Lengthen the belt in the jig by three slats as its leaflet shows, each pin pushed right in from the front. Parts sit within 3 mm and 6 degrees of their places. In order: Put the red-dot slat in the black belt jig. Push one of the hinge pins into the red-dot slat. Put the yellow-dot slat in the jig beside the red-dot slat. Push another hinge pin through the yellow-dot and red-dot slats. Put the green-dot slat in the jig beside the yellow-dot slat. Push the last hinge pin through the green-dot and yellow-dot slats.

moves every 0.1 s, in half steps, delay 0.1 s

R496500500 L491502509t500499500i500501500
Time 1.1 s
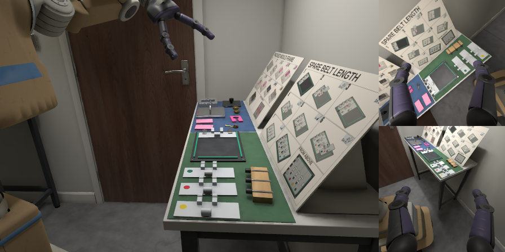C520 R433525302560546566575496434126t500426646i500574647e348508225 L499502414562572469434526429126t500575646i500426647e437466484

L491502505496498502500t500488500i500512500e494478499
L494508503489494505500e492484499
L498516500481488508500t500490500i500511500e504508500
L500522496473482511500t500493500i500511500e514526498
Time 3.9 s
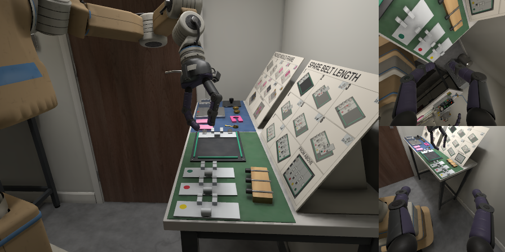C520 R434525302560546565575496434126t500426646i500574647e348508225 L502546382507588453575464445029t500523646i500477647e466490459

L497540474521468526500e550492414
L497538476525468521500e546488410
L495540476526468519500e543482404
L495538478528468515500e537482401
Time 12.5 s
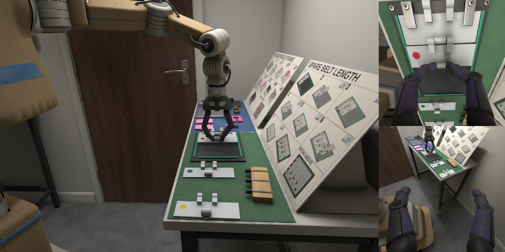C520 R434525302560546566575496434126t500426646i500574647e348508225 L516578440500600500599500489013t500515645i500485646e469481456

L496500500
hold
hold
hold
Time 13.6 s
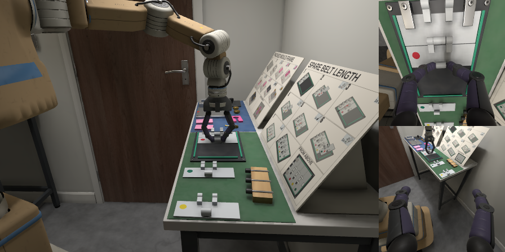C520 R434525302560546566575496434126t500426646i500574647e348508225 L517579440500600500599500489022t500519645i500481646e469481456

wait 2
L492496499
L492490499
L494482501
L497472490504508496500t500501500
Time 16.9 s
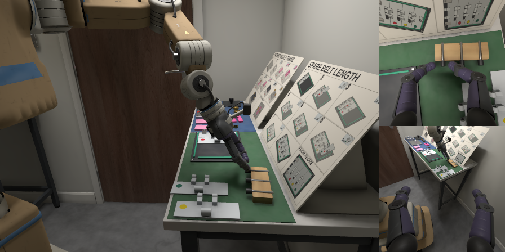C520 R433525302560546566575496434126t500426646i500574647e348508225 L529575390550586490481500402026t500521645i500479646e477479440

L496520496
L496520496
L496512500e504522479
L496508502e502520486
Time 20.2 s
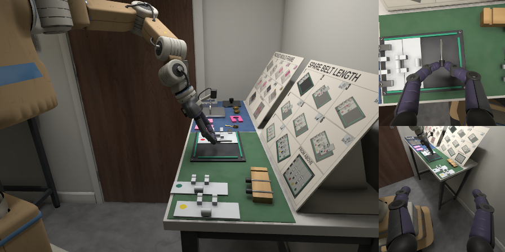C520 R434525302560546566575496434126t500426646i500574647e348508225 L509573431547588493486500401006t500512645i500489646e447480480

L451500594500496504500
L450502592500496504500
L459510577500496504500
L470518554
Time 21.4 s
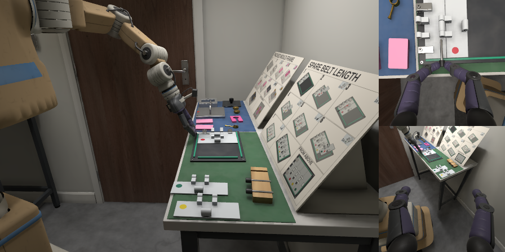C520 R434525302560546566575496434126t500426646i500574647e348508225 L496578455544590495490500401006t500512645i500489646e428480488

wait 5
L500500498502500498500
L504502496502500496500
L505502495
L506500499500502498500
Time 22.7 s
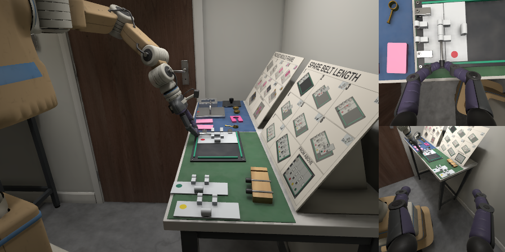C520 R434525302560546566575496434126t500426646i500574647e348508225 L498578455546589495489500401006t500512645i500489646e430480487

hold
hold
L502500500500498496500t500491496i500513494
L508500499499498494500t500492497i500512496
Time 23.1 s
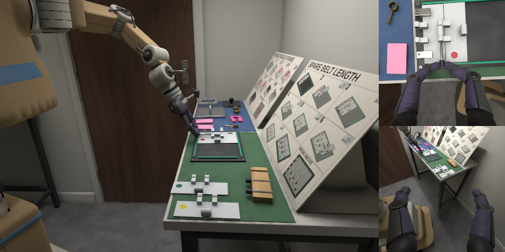C520 R434525302560546566575496434126t500426646i500574647e348508225 L499578455547588495489500401006t500512645i500489646e430480487

L512500499499498494500i500511496
L514502498499498494500t500493497i500510496
L516502498499500494500
L518502498
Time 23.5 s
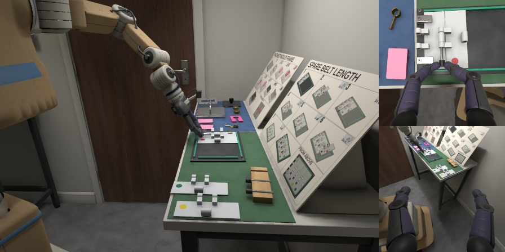C520 R434525302560546566575496434126t500426646i500574647e348508225 L503579454550586495490500400007t500513645i500489646e432481487

L520502498500500496500t500494498i500508497
L522502497t500495499i500506498
L518502498500500498500t500495498i500507497
L514502500t500494498i500508497
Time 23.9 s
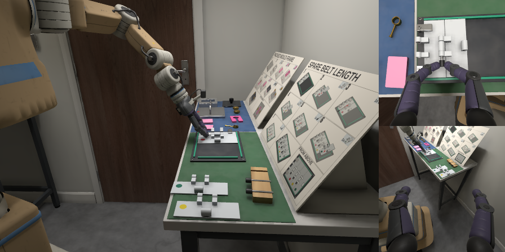C520 R433525302560546566575496434126t500426646i500574647e348508225 L508579454552585495490500400007t500512646i500489646e436481485

L508502501i500509496
L504502500
Li500509497
hold
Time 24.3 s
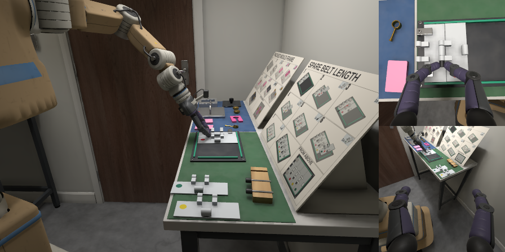C520 R433525302560546566575496434126t500426646i500574647e348508225 L509579454552585495490500400006t500512645i500489646e437481485

hold
Lt500496499i500507498
L496498500t500499499i500502499
L496486500t500501500i500499500
L495472495498498500500t500503500i500497500
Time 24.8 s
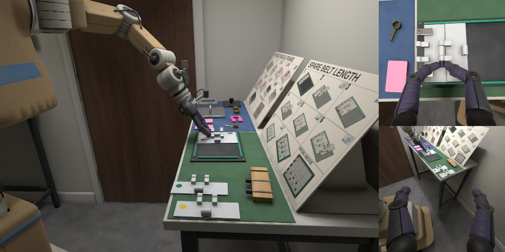C520 R434525302560546566575496434126t500426646i500574647e348508225 L509578454552585495490500400006t500512645i500489646e436481485

L492464467496486504500t500506500i500494500
L490464435493472509500t500510500i500489500
L491476406491460513500
L491490392490454515500t500505501
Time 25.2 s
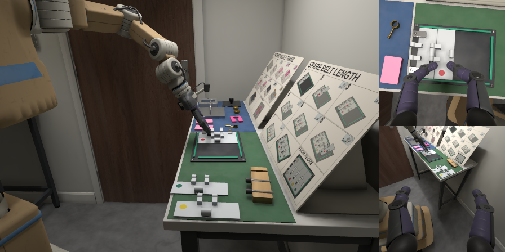C520 R434525302560546565575496434126t500426646i500574647e348508225 L508571441548588499508495400024t500521645i500480646e443480482

L491496386490452515500
L488496385490450515500
L488496385488448516500
L489498387488450518500
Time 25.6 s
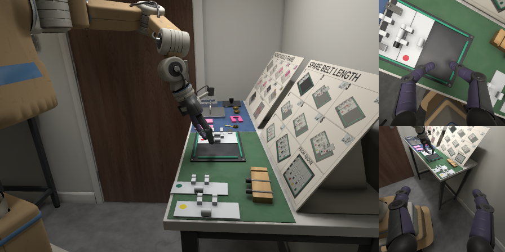C520 R434525302560546566575496434126t500426646i500574647e348508225 L506571418537593506544489411029t500523646i500478646e466480461

L487498387490452517500
L484498385490450517500e558492360
L486498385488450516500e543478356
L489496389488450516500e528486366
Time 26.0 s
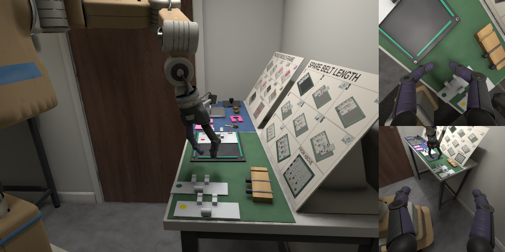C520 R434525302560546565575496434126t500426646i500574647e348508225 L504571393522597509574489433029t500523646i500478646e478478434

L489498393488450516500e514500380
L487498393488452516500e503504385
L487498391488452516500e496504380
L486500397488454514500e489504387
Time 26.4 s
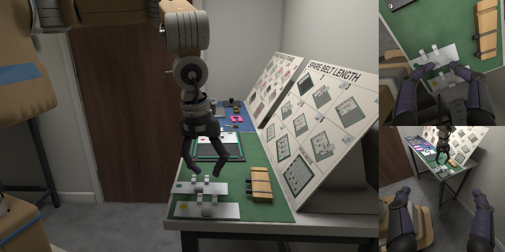C520 R433525301560546566575496434126t500426646i500574647e348508224 L502571369508600506593495465029t500523646i500478646e480477412

L488504413489460511500
L488510435491468509500
L490518465495482507500
L493518491496494502500
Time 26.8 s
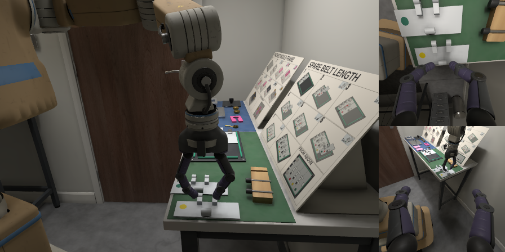C520 R433525301560545566575496434126t500426646i500574647e348508225 L501573354500600501599501488029t500523646i500478646e477480398

L494514503498498500500
L495508507
hold
hold
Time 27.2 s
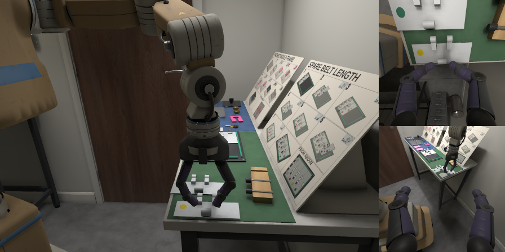C520 R433525301560545566575496434126t500426646i500574647e347508225 L501575353499600500599501488029t500523646i500478646e477481398

hold
L495512505
L495522505500500498500
L493522505
L493516505
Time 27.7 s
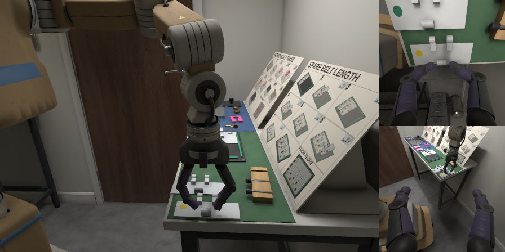C520 R433525301560545566575496434126t500426646i500574647e347508225 L501578353500600500599500488029t500523646i500478646e477483397

L493510505
hold
hold
L495500507
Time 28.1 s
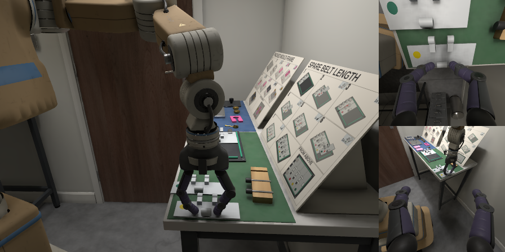C520 R433525301560545566575496434126t500426646i500574647e347508225 L501580353500600500599500488029t500523646i500478646e477484397

hold
hold
Lt500501500
hold
hold
L493500509
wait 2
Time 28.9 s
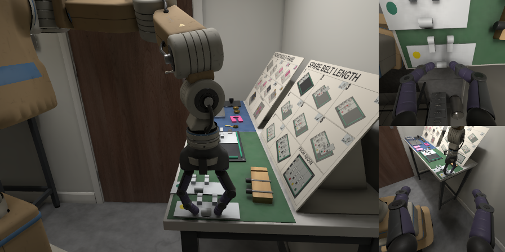C520 R433525301560545566575496434126t500426646i500574647e347508225 L501580353501600500599500488029t500524646i500478646e477484397

L495500507
hold
Lt500495500i500504501
hold
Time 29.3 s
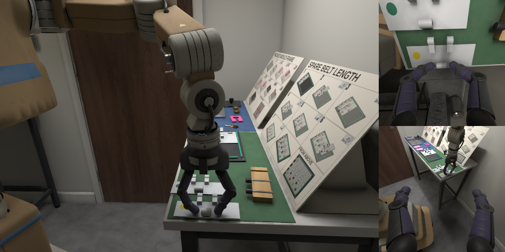C520 R433525301560545566575496434126t500426646i500574647e347508225 L501580353501600500599500488028t500523646i500478646e477484397

Lt500495500i500505500
Lt500495500i500506500
Lt500495500i500506500
Lt500499500i500501500
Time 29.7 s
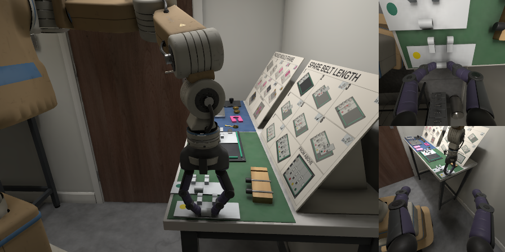C520 R433525301560545566575496434126t500426646i500574647e348508225 L501580353500600500599500488017t500517647i500483647e477484397

Lt500490496i500514494
Lt500481491i500527486
Lt500475486i500536479
L493500507t500476487
L493490507
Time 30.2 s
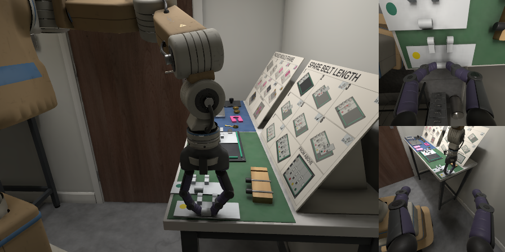C520 R433525301560545566575496434126t500426646i500574647e348508225 L501580353500600500599500488014t500515645i500484646e477484397

L493470507
L499458522
L504460552
L510472581
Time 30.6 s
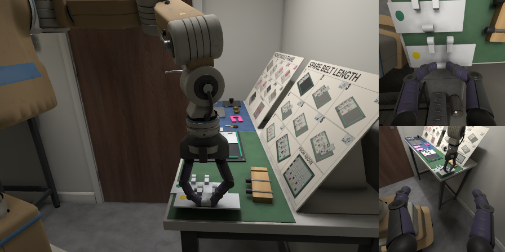C520 R433525301560545566575496434126t500426646i500574647e347508225 L502573357501600500599499488014t500515645i500484646e478480403

L514486605
L517496613
L517498611
L515498611
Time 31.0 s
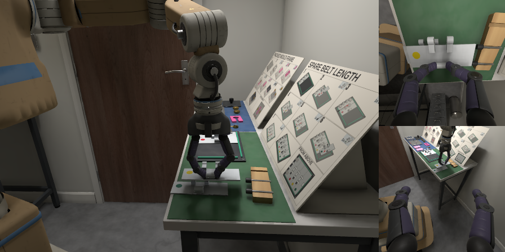C520 R433525302560545566575496434126t500426646i500574647e347508225 L506572379501600500599499488013t500515645i500484646e480477423

L516498615500498502500
L515498613
L517498613
L517498611
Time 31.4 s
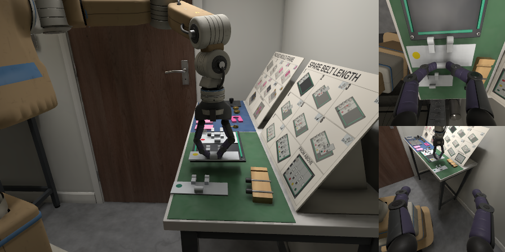C520 R433525302560545566575496434126t500426646i500574647e347508225 L510571403500600499599500489013t500515645i500484646e476477441

L517498611e490496533
L514498603
L510500583502498498500
L505506556
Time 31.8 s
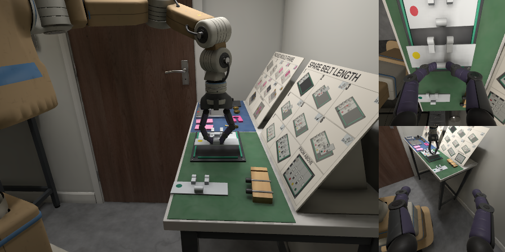C520 R434525302560546566575496434126t500426646i500574647e348508225 L514572424500600499599500490013t500515645i500484646e472476452

L502512530
L497512512
L494506503
L494502501
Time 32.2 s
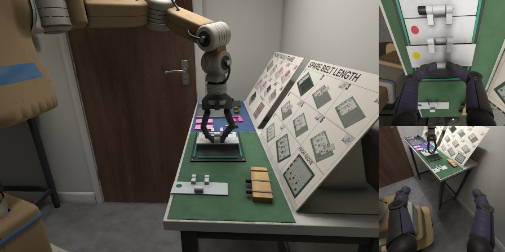C520 R434525302560546566575496434126t500426646i500574647e348508225 L515574428500600500599500490013t500515645i500484646e471477453

hold
hold
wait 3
L494496497
hold
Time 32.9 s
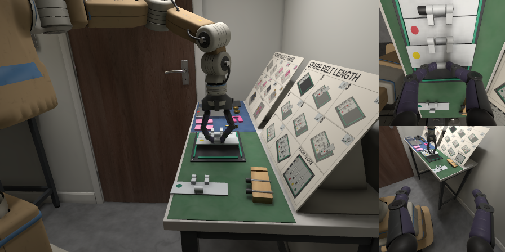C520 R434525302560546566575496434126t500426646i500574647e348508225 L515574428501600500600499490013t500515645i500484646e471477453

hold
hold
L494500499
L496502498
L496504498
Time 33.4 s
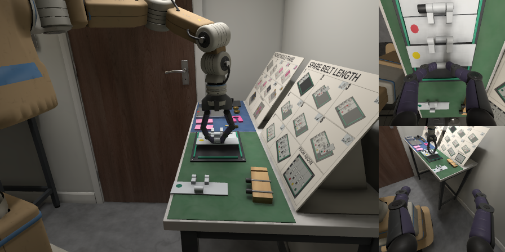C520 R434525302560546566575496434126t500426646i500574647e348508225 L515575428501600500600499490013t500515645i500484646e471477453

L494504499
L494506501
L494508501
L494510501
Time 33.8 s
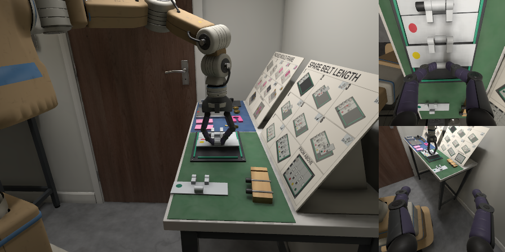C520 R434525302560546566575496434126t500426646i500574647e348508225 L515576428500600500599500490013t500515645i500484646e472478452

L494510501
L494508501
L494506503
L494504503
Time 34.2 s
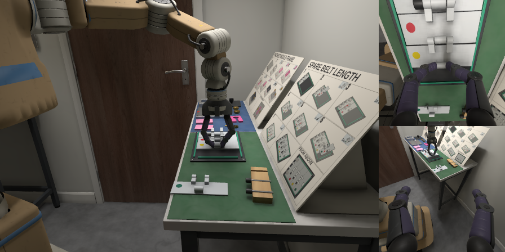C520 R434525302560546566575496434126t500426646i500574647e348508225 L515578428501600500599499490013t500515645i500484646e472479452

L496502500
L496500500
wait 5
L496500502
hold
hold
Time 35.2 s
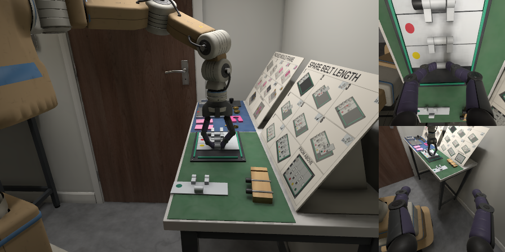C520 R433525302560546566575496434126t500426646i500574647e348508225 L515579428500600500600500490014t500514645i500484646e472480451

Lt500482492i500528486
L496498500t500494498i500510497
Lt500501500i500499500
Lt500503500i500497500
Lt500503500
Li500499500
